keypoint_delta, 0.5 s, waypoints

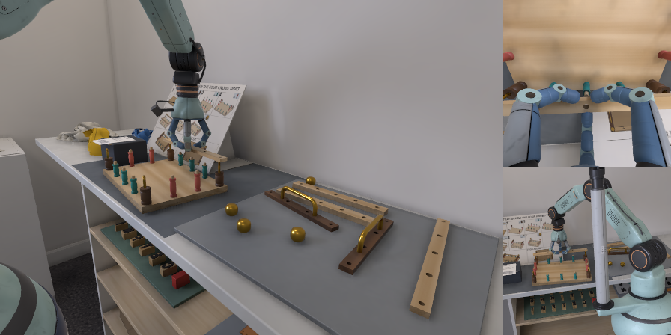R -175 201 802, -1 100 -1, -16 0 99, 24, tips 0 -20 131, 16 5 130, -20 11 132. Base. Camera 284, 1 30 96, 100 -3 0

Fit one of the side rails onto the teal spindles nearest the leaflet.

R500506500498500515502500485t500503498i493501497m509493495 B500500500
